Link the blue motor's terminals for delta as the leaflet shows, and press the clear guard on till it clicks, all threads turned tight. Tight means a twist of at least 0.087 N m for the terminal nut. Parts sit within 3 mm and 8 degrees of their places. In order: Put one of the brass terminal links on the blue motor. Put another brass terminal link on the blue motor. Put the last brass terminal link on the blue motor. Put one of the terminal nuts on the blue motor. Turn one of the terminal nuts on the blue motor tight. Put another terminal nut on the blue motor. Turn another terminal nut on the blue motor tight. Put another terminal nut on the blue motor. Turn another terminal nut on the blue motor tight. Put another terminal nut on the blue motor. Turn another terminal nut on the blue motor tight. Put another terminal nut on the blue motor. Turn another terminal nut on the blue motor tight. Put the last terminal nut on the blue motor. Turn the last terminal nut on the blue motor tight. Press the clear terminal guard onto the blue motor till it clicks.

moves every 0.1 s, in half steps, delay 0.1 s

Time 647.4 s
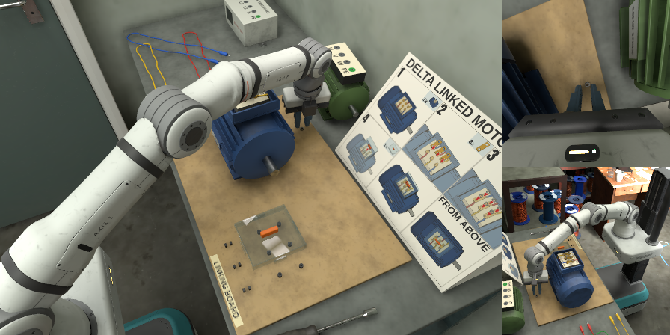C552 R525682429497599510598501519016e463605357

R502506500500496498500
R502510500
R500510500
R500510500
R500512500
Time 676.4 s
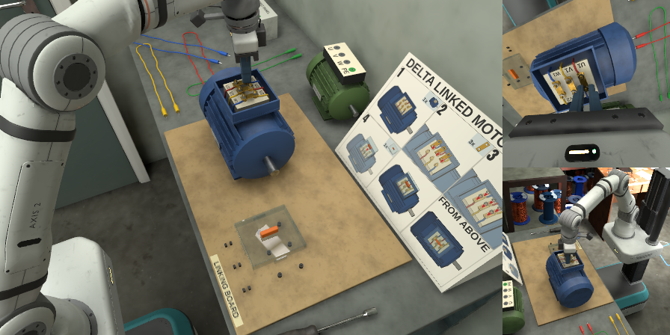C552 R490633418500600499485501599009e436565343

R500498498500572500500
R500498500500604500500
R500498500500614500500
R500498500500616502500
R500500500502614502500
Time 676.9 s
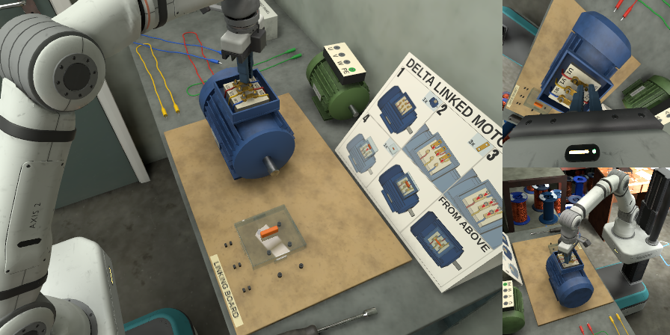C552 R490633418500600499560501580009e436565343

R500500500500614500500
R500500500500616500500
R500500500500616500500
R500500500500614502500
R500500500500614502500
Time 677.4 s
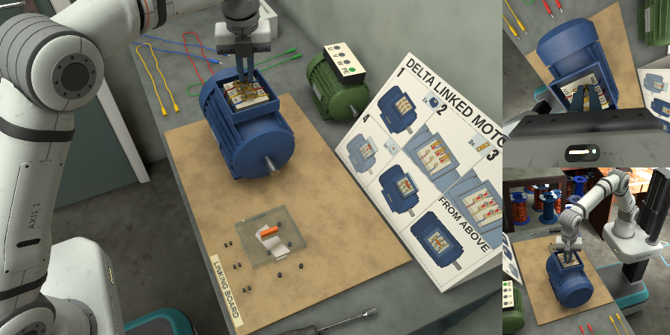C552 R490633417500600500599500483009e436565342

R500500500500614502500
R500500500500614502500
R500500500500616502500
R500500500500616500500
R502500500500614500500
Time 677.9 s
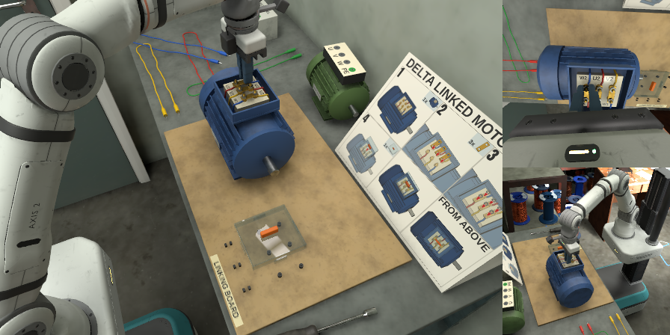C552 R490633418500600500541500409009e436565342

R502500500500614500500
R502500500500616502500
R502500500502616500500
R502500500500614500500
R502500498500614500500
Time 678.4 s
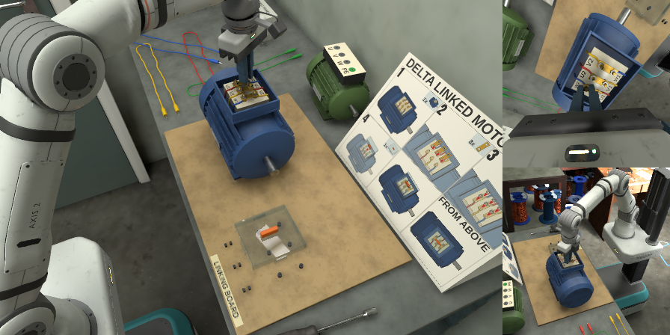C552 R490633418500600500430500429009e436565342

R500500498500616500500
R500500498500616500500
R500500498500614500500
R500500498500588500500
R500500498500542500500
